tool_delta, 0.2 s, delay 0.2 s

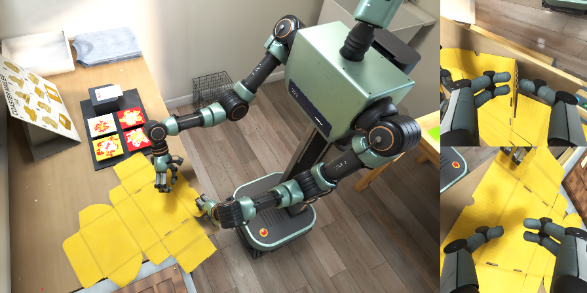R -119 957 473, 22 84 -50, -31 -43 -85, 29, tips 0 -24 129, 12 22 130, -12 22 130. L 13 999 405, -32 86 40, 55 51 -66, 11, tips 0 16 130, 12 -12 131, -12 -12 131. Base. Camera 1028, 6 82 58, 100 -7 0

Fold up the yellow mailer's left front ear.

R530512517490510527497t500502500i500499500m500499500 L500500500500500500489t500494500i500508500m500508500 B500500500
